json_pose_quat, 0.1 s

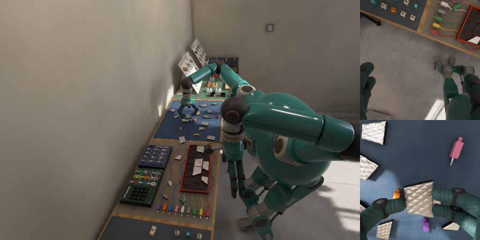R 423 -373 55, 1 -1 -100, 100 6 1, 32, tips 0 -26 130, 12 23 130, -12 23 131. L 368 378 266, 0 0 -100, 0 -100 0, 126, tips 0 75 145, 12 -74 147, -12 -74 147. Base. Camera 535 865 786, -4 -85 -52, -99 9 -8
{"right": {"position": [0.423, -0.373, 0.055], "rotation": [0.007, 0.687, 0.727, 0.001], "gripper": 0.032, "thumb": [0.000, -0.026, 0.130], "index": [0.012, 0.023, 0.130], "middle": [-0.012, 0.023, 0.131]}, "left": {"position": [0.368, 0.378, 0.266], "rotation": [0.000, -1.000, 0.000, 0.000], "gripper": 0.126, "thumb": [0.000, 0.075, 0.145], "index": [0.012, -0.074, 0.147], "middle": [-0.012, -0.074, 0.147]}, "base": [0.000, 0.000, 0.000]}

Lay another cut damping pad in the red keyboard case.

{"right": {"position": [0.421, -0.306, 0.056], "rotation": [0.007, 0.706, 0.709, 0.001], "gripper": 0.017, "thumb": [0.000, -0.023, 0.128], "index": [0.012, 0.020, 0.129], "middle": [-0.012, 0.020, 0.130]}}
